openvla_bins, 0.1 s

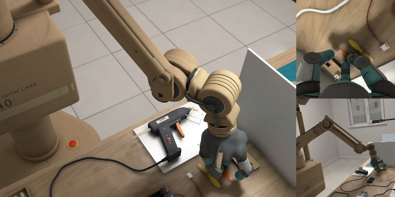R 182 156 782, 19 77 61, -66 -36 66, 26, tips 0 -40 120, 13 8 120, -13 8 120. Camera 1473, 0 -65 -76

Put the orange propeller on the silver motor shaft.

128 128 128 128 128 128 47 128 128 128 128 128 128 128 128 128
